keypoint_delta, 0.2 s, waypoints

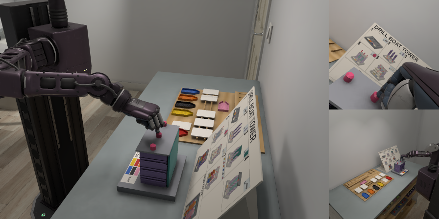R -18 430 683, 35 94 1, 91 -34 -23, 0, tips 18 37 68, 15 40 104, 5 37 62, -9 34 55, -18 33 50. Base. Camera 1419, 1 47 88, 100 -1 0

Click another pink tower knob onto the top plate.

R500490501499500501499500501t500500500i501498499m500500501r500500500l500500500 B500500500
